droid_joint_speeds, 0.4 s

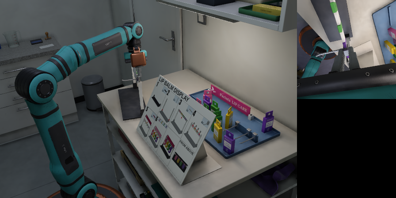R joints -17 -9 98 -7 98 131, 521 109 220, -7 -15 -99, 91 -42 0, 12. Base. Camera -135 -1032 809, 46 74 -49, 82 -56 -8

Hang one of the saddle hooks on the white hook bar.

[0.00, 0.00, 0.03, 0.00, -0.03, 0.01, 1.00, 0.000, 0.000, 0.000]
